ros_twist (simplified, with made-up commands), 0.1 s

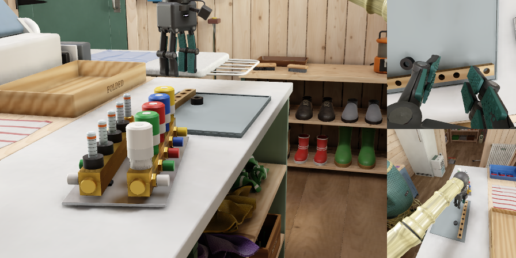R 707 -111 124, 0 1 -100, 56 83 1, 48. Camera 471 1144 350, 15 -95 -28, -99 -15 -2

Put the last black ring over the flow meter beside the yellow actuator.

twist: {linear: {x: -0.045, y: -0.211, z: -0.053}, angular: {x: -0.01, y: 0.04, z: 0.58}}
gripper: {position: 0.048}
